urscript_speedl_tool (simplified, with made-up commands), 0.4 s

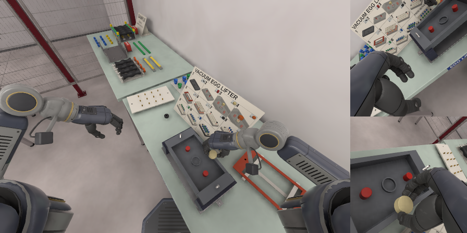R 159 530 217, 0 100 0, -92 0 40, 27, tips 15 26 124, 24 67 125, 6 67 125, -10 42 56, -22 41 51. L -239 421 250, 0 100 0, -90 0 -43, 38, tips 15 -20 125, 24 -73 125, 6 -74 125, -10 -40 66, -21 -39 60. Base. Head 0 52. Camera 675, 0 79 61, 100 0 0

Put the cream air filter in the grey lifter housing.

right: speedl(in_tool([0.075, 0.127, 0.087, 0.00, 0.00, 0.00]), a=5)
right: rq_move(224)
right: set_thumb([0.000, 0.000, 0.000])
right: set_index([0.000, 0.000, 0.000])
right: set_middle([0.000, 0.000, 0.000])
right: set_ring([0.000, 0.000, 0.000])
right: set_little([0.000, 0.000, 0.000])
left: speedl(in_tool([0.000, 0.001, 0.000, 0.00, 0.00, 0.00]), a=5)
left: rq_move(153)
left: set_thumb([0.000, 0.000, 0.000])
left: set_index([0.000, 0.000, 0.000])
left: set_middle([0.000, 0.000, 0.000])
left: set_ring([0.000, 0.000, 0.000])
left: set_little([0.000, 0.000, 0.000])
set_base([0.000, 0.000, 0.000])
set_head([0.00, 0.00])
